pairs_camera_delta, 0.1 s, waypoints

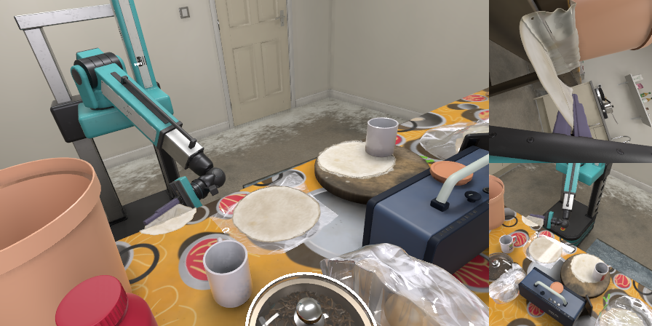R -278 176 844, -66 46 -59, -45 -87 -18, 2. Camera 1246, -12 -86 -50

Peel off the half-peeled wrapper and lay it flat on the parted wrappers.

position x=-2 y=-15 z=-3 rotation rx=+5.2 ry=-4.3 rz=+5.1 grip=-2
